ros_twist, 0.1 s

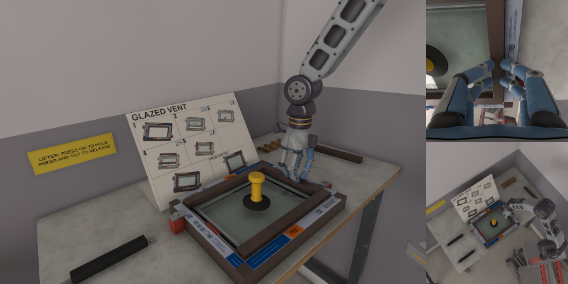R 653 276 68, 0 1 -100, 40 -91 -1, 9, tips 18 -11 147, 18 14 146, -18 13 147, -18 -15 146. Base. Camera 107 625 429, 91 -18 -37, -22 -97 -6

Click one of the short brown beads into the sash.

twist: {linear: {x: 0.001, y: 0.001, z: -0.021}, angular: {x: 0.00, y: 0.00, z: 0.00}}
gripper: {position: 0.000}
thumb: {thumb_x: 0.000, thumb_y: 0.016, thumb_z: 0.000}
index: {index_x: 0.000, index_y: -0.018, index_z: 0.000}
middle: {middle_x: 0.000, middle_y: -0.016, middle_z: 0.000}
ring: {ring_x: 0.000, ring_y: 0.011, ring_z: 0.000}
cmd_vel: {linear: {x: 0.000, y: 0.000}, angular: {z: 0.00}}
